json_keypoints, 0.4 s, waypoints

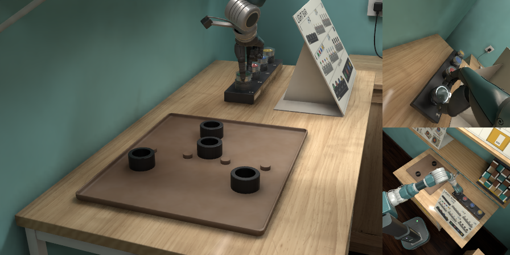R -1 -675 85, -5 1 -100, -91 -41 4, 43, tips 15 13 124, 24 72 125, 6 71 125, -10 43 55, -22 42 51. Base. Camera 1167 64 494, -71 -58 -39, -62 78 -3
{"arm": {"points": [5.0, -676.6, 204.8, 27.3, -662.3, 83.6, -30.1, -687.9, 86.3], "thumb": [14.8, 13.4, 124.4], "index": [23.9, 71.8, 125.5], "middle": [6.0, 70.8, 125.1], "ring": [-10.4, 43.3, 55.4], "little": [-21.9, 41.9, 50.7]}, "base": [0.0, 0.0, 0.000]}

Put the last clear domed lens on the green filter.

{"arm": {"points": [-0.6, -674.3, 200.4, 21.3, -664.9, 80.2, -23.2, -684.7, 80.5], "thumb": [14.7, 17.4, 124.4], "index": [23.9, 69.7, 125.4], "middle": [6.0, 69.8, 125.0], "ring": [-10.6, 43.7, 55.2], "little": [-21.5, 41.9, 50.6]}}
